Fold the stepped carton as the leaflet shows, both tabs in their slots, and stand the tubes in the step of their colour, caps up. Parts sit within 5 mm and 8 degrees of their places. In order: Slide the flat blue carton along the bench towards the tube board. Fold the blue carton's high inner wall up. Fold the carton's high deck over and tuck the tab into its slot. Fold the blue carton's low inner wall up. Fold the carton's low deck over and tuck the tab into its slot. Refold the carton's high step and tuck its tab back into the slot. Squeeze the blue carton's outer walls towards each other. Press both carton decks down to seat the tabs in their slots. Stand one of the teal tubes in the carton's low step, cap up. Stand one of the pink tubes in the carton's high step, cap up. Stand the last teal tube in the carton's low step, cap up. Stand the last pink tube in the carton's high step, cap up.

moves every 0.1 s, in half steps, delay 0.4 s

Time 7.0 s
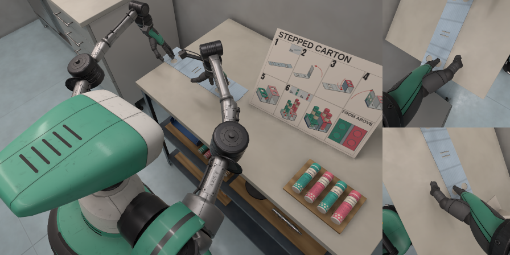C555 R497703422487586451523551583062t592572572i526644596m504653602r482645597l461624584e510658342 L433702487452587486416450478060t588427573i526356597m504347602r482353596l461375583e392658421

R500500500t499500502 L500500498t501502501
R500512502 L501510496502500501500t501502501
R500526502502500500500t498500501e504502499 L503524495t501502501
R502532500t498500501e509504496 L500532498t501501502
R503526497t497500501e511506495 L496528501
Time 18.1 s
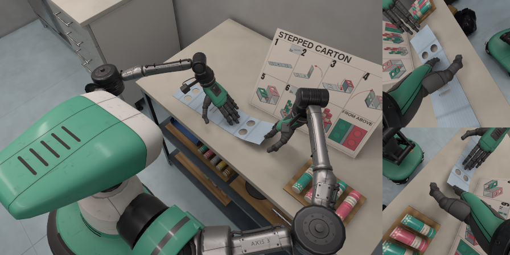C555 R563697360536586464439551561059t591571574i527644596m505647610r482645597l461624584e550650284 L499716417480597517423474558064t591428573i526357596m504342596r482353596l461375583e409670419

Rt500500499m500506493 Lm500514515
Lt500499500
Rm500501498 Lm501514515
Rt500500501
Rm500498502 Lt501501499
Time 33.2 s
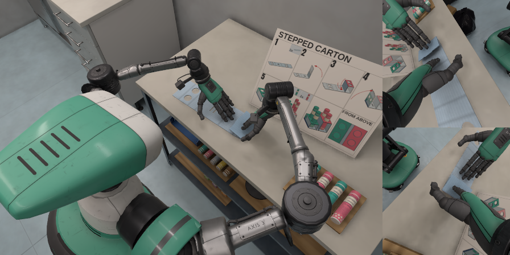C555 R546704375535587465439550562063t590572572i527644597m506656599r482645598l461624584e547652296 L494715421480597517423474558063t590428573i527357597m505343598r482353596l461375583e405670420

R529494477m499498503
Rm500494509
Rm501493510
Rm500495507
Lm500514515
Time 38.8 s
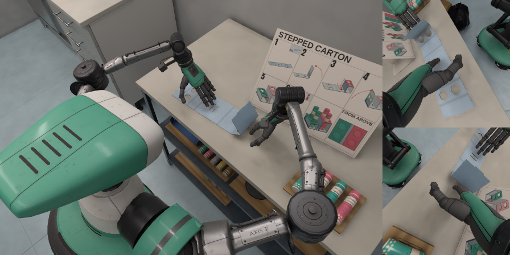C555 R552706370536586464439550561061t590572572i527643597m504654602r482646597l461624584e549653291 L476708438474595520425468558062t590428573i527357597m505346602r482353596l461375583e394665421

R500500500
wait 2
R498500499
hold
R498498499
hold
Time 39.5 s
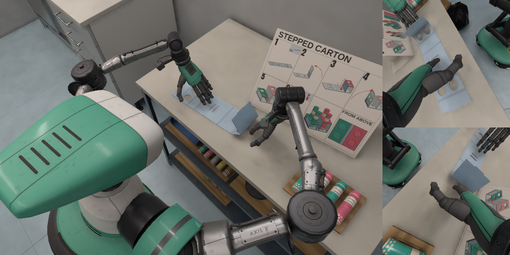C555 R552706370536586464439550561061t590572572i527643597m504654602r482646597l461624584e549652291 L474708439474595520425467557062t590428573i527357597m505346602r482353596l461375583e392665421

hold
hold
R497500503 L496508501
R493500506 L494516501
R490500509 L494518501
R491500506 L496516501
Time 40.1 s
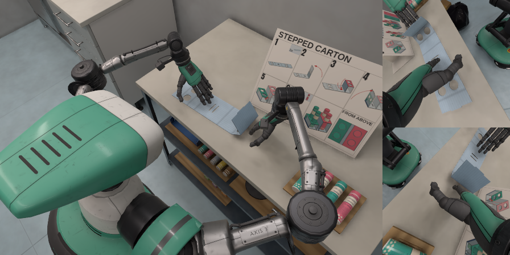C555 R552706370536586464439550561061t590572572i527643597m504654602r482646597l461624584e549652291 L474708439474595520425467557062t590428573i527357597m505346602r482353596l461375583e392665421

R491500506 L495516503
R491498506 L491520506
R490496509 L491526506m500501501
R488492511 L491532506m499504504
R487490513 L495528503m499507508
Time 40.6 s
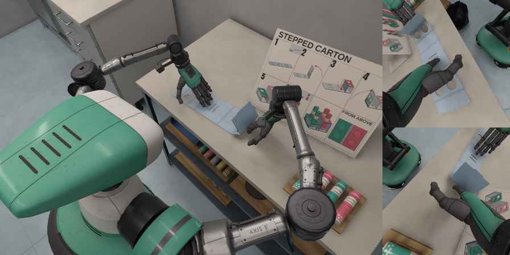C555 R550706371536586464439550561061t590572572i527643597m504654602r482646597l461624584e548652292 L473712440474595520425467557062t590428573i527357597m505346602r482353596l461375583e391667421

R487486515m500502497 Lm498512513
R484486518m500504494 Li499499498m498515516
R480484521m500505492 Li499497495m497514516
R478482522m500505492r500501499 Li499500499m497512514
R477476524m500503496
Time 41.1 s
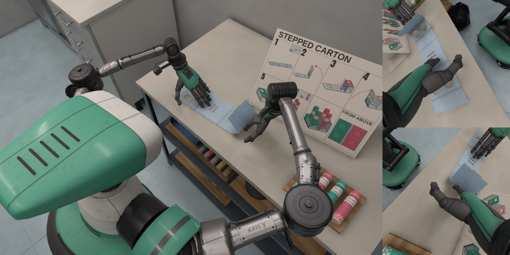C555 R547704373536586464439550561061t590572572i527643597m504652603r482646597l461624584e548652295 L472715441478596518424471558064t590428573i527356597m505341595r482353596l461375583e389668421

R477468526m500501500 Li500502503m498513515
R475462526m500496506 Lm498515516
R473464527503500505500m500494508r500499500 L497518503
R470472530509500510500e493488512 Lm498514515
R470490530516500517500m500503498r500499500 Lm499514515
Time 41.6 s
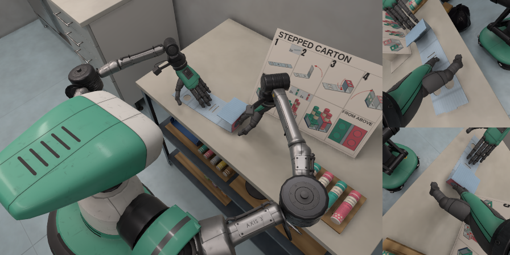C555 R542699378536586464439550561062t590572572i527643597m504655599r482647596l461624584e546650299 L472715440479596518424473558063t590428573i526356596m504343597r482353596l461375583e388669421

R471506532524500521500i500501499m501510488r500499501
R471524532526500525500m501511487 Lm499514514
R469532532526500525500m501510488r500500501 Lm499513514
R472534531522500522500m500510486
R477530526516500517500m499506491 Lm500514515
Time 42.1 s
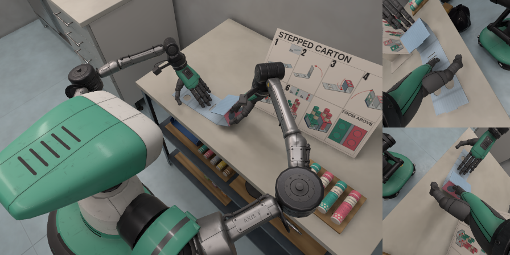C555 R534693385529591471436541565058t590572572i527643597m504646610r482645596l461624584e544647303 L472715440480596518424473559063t590428573i526357597m504344598r482353596l461375583e388669421

R488518517509500510500m498500499
R496508507m497492510
Rm497486517
Rm497488514 Lm499514515
Rm497489512
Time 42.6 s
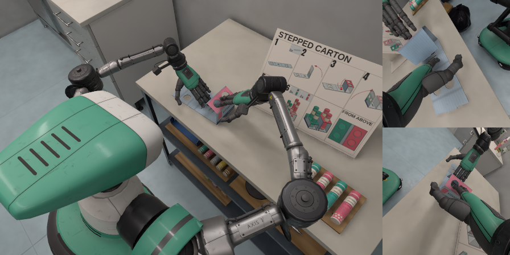C555 R526700392511599489430515570065t590572572i527644596m505661591r482645598l461624584e547655300 L472715440480596518423473558063t590428573i526357597m505343598r482353596l461375583e388669421

R504506501498500499500m498491510 Lm499514515
Rm499494507
Rm500499502
Rm501504496
Rm502507491
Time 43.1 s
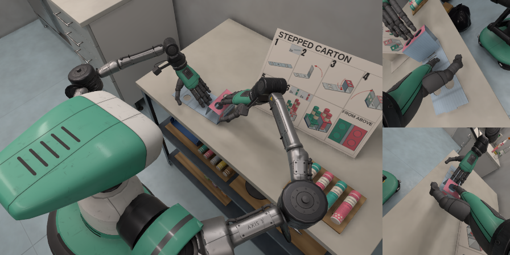C555 R526700392509599491430513570060t590572572i527644596m503650605r482645598l461624584e547656300 L472715440480596518423473558063t590428573i526357597m504343598r482353596l461375583e388669421

Rm502506493 Lm498513514
Rm502506492
Rm501506492
Rm500505492
Rm499504493
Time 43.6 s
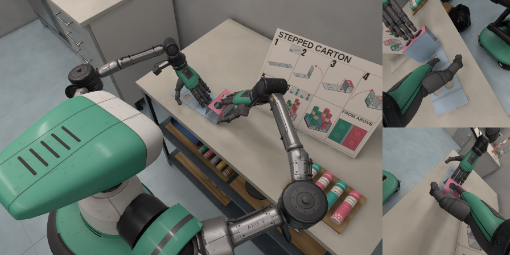C555 R526700392509599491430513570062t590572572i527644596m505654602r482645598l461624584e547656299 L472715440480596518423473558063t590428573i526357597m504343598r482353596l461375583e388669421

Rm498504494 Lm499513514
Rm497503494
Rm497501499
Rm498493510
Rm500487517
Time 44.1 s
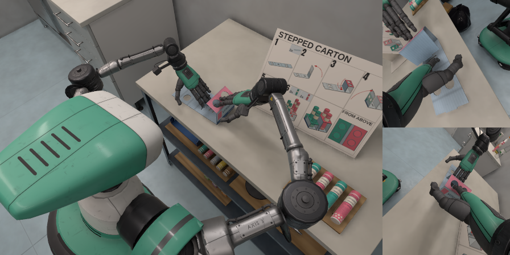C555 R526700392510599490430514570065t590572572i527644596m505660593r482645598l461624584e547656300 L472715440480596518423473559063t590428573i526357597m504343598r482353596l461375583e388669421

R501506504m502486517
R499514504m503485516
R499520504m504486514
R499522502m504490510
R500524500m504495505
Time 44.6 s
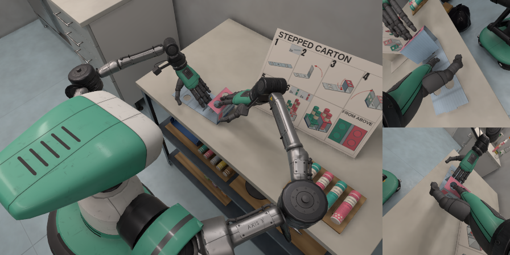C555 R526700392510599490430514570063t590572572i527644596m503656599r482645598l461624584e547656300 L472715440480596518423473558063t590428573i526357597m504343598r482353596l461375583e388669421

R502524500m503499501 Lm500513514
R504522499m503501499
Rm503501499
Rm502498502 Lm500513514
Rm501494507
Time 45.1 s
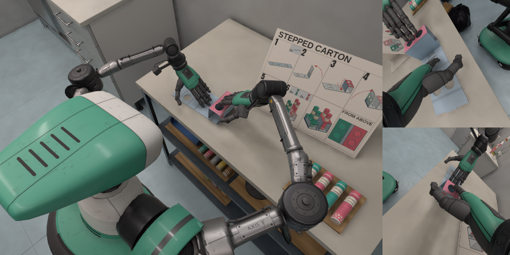C555 R526702393508599493431511571061t590572572i527644596m505651604r482645598l461624584e547657299 L472715440479596518423473558063t590428573i526357597m504343598r482353596l461375583e388669421

Rm500491510
R500510502m499487514
R499510502m499485516 Lm499513514
R497512505m499485515
R494514508m499486514
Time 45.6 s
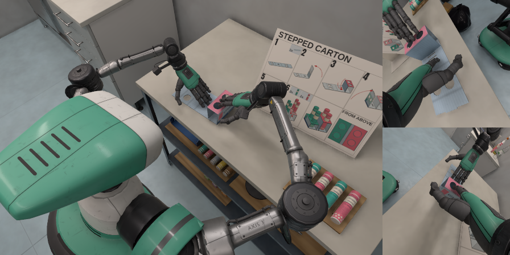C555 R526703393509599492430512571064t590572572i527644596m505658597r482645598l461624584e547658299 L472715440480596518423473558063t590428573i526357597m505343598r482353596l461375583e388669421

R494516510m501486513
R494516510m502488512
R496518509m503490511
R497518505m503491510 Lm500513514
Rm503492509
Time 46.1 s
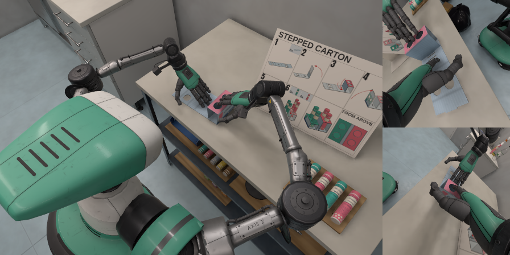C555 R524702394508599493430510571061t590572572i527644596m503653602r482645598l461624584e547658300 L472715440479596518423473558063t590428573i526357597m504343598r482353596l461375583e388669421

Lm501513514
Rm502495506
Rm502499501 Lm500513514
R502510501m501503496
R500504502m501505492
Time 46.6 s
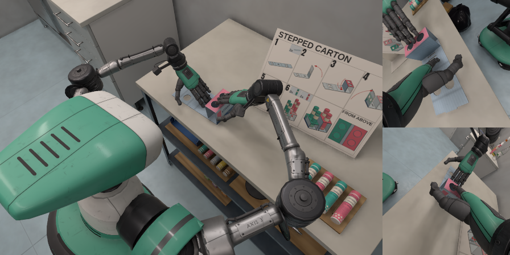C555 R523703395508599493430510571062t590572572i527644596m505655601r482645598l461624584e546658301 L472715440480596518423473558063t590428573i526357597m504343598r482353596l461375583e388669421

R499496502m500505492 Lm499513514
R497492505m499505492
R497492505m499504493 Lm498513514
Rm499501498 Lm497513514
R501502504m499497504
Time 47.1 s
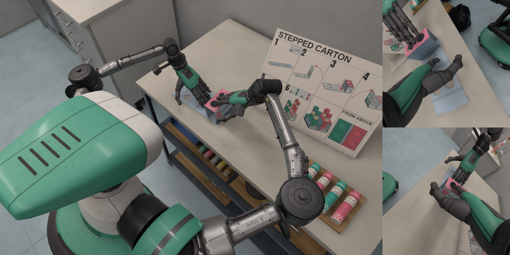C555 R523703395509599491430513571064t590572572i527644596m505659595r482645598l461624584e546658302 L473715440480596518423473558063t590428573i526357597m505343598r482353596l461375583e388669421

R502510501m500495507
R504514501m500495508
R506516499m501497505
R506512499m502499502 Lm499513514
Rm502498502
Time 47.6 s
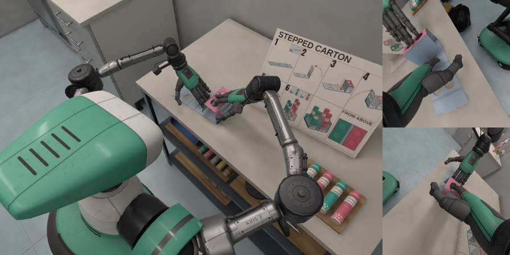C555 R522701395510599490430514570065t590572572i527644596m504660593r482645598l461624584e546656303 L472715440480596518423473558063t590428573i526357597m504343598r482353596l461375583e388669421

Rm501498502 Lm500513514
R500508502m501495506
Rm500488514 Lm500513514
Rm499486516 L499516502m500513514
Rm499486516 L502506500
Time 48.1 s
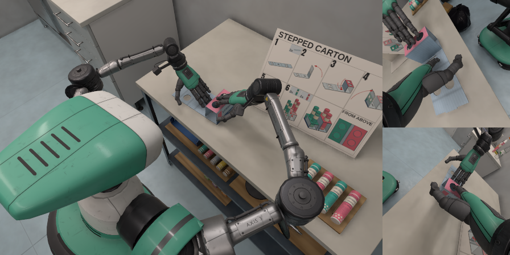C555 R523703395509599491430513570064t590572572i527644596m505659594r482645598l461624584e546657302 L472715440480596518424473558063t590428573i526357597m504343598r482353596l461375583e388669421

R502514500m499486514 L507494494
Rm499487514 L512488491
R502516500 L514486489m501509509
L516492488m501504504
Rm500487513 L516498488m502498497
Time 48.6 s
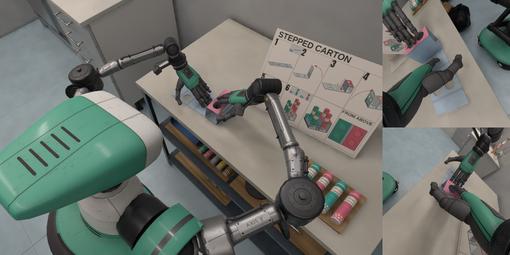C555 R523702395509599492430512571062t590572572i527644596m504654600r482645598l461624584e546657302 L473714440479596518424472558062t590428573i526357597m504345601r482353596l461375583e389669421

Rm500489510 L514502489m502493492
Rm500492508 L512502491m501492491
Rm499493506 L511502493m499494493
L511502493m498498497
L512502491m496496496
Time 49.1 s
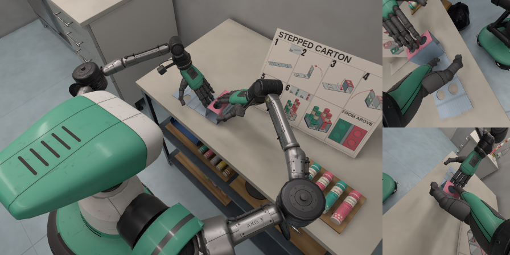C555 R523702395508599494430510571061t590572572i527644596m504653603r482645598l461624584e546658301 L476712437475595520425468557059t590428573i526357597m505351607r482353596l461375583e393667421

R502516500m499492509 L512504491m495494494e506494501
Rm500492509 Lm495492491
Rm501494508 L507502496m496491488
Rm502493509 Lm499495492
Rm503491511 Lm501495492
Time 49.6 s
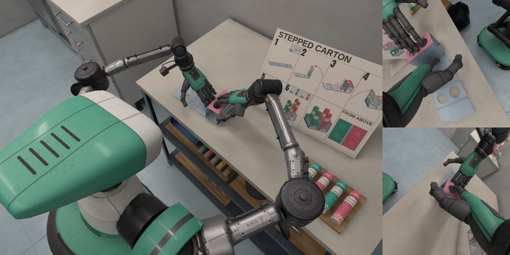C555 R523703396508599493430510571062t590572572i527644596m504654600r482645598l461624584e546658301 L478711435474595520425468557060t590428573i526357597m505350606r482353596l461375583e395667421

Rm503486516 Lm504495493
Rm503487514 Lm506496495
Rm502490511 Lm507497497
Rm501497504 Lm505500500
Rm499504495 Lm501502503
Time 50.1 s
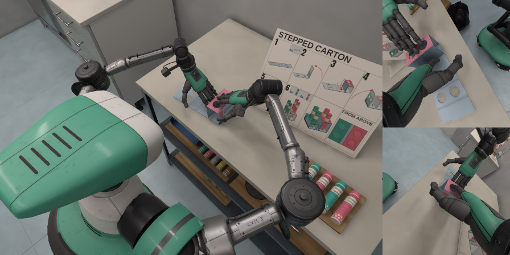C555 R523703396508599493430511571064t590572572i527644596m504657597r482645598l461624584e546658301 L479712434474594520425467557062t590428573i526357597m502346600r482353596l461375583e395666421

Rm498506492 Lm497503505
R501508498m497505492 L500502498500496500500m493504505
R503500495m496502496 L497500497m495501502
R505496495m496499502 L497500497500496500500m499499499
R507498494m498495507 Lm501497496
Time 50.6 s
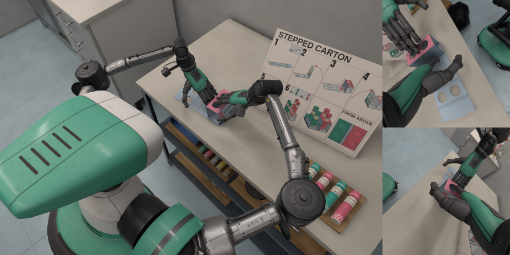C555 R523703395508599492430511571064t590572572i527644596m505659594r482645598l461624584e547658301 L479712434474594520425467557062t590428573i526357597m508346601r482353596l461375583e396666421

R505500497m499493511 L502502500
R503502497m501487516 L503502497m501500499
Rm503486517 L505500497
R503506497m504486516 L505500495m501499499
Rm504485516 L505500497m501498498
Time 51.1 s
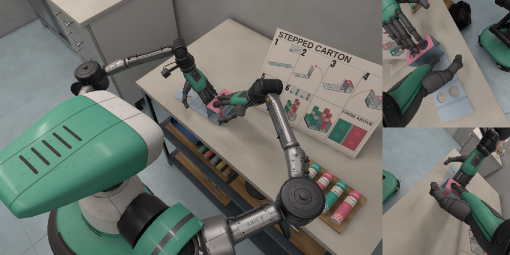C555 R524703394510599490430514570065t590572572i527644596m503661592r482645598l461624584e546658301 L479712434474594519423467555061t590428573i526357597m504347602r482353596l461375583e395666421

Rm504485515 L505502497m501496496
Rm503484515 L505502497m501494494
Rm502485514 Lm500493492
Rm500486513 Lm500492490
Rm498488511 Lm499495492
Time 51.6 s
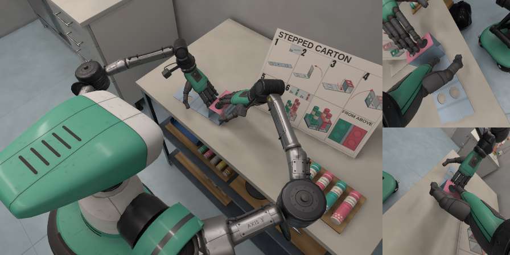C555 R525702394509599492430512571062t590572572i527644596m505654601r482645598l461624584e547658300 L480712433474595519423467555060t590428573i526357597m505349604r482353596l461375583e395666421

Rm497491509 Lm498495492
Rm497493507 Lm498495492
Rm497495506 Lm499494492
R500512500m498496505 Lm499494492
R500506500m499495505 Lm500494492
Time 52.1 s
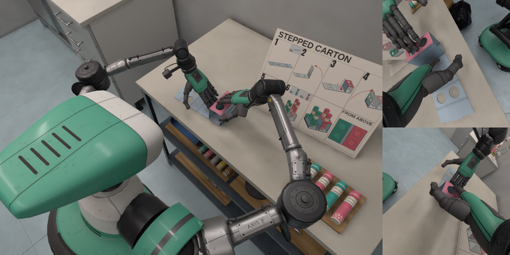C555 R525702394508599493430510571060t590572572i527644596m505651604r482645598l461624584e547658300 L480712433473594520423467555061t590428573i526357597m504346602r482353596l461375583e396667421

R499500502m501497503 Lm501495492
Rm502499500 Lm501495492
R496504501m503499500 Lm502495492
Rm504499500
Rm504499501 Lm502495492
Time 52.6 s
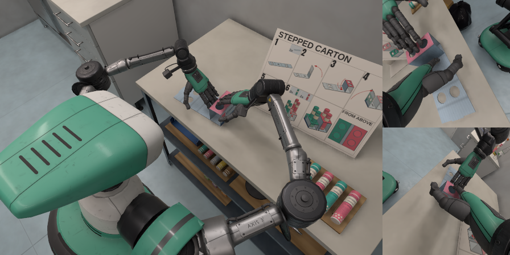C555 R525702394509599492430512570061t590572572i527644596m503653602r482645598l461624584e547658300 L480712433473594519423467555063t590428573i526357597m504344599r482353596l461375583e396667421

R498504500
Rm502497505 Lm500495492
Rm501494508 Lm499495492
Rm499494508 Lm498495492
Rm498495506 Lm498495492
